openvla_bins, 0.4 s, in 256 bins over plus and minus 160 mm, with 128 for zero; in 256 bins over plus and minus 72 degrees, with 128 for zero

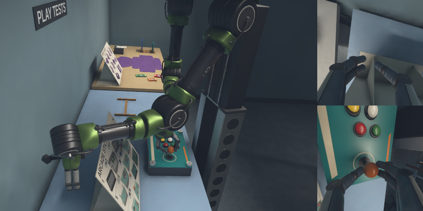R 55 209 1157, 29 81 50, 94 -35 2, 26, tips 0 -22 145, 12 22 147, -12 22 146. L -284 259 818, -8 88 46, -23 -47 86, 18, tips 0 18 145, 12 -17 146, -12 -17 146. Base. Camera 820, 8 -88 -46

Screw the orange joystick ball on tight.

129 127 130 121 207 169 23 128 128 128 128 127 127 128 127 128 128 128 128 128 128 128 37 128 128 128 128 128 128 128 128 128 128 128 128
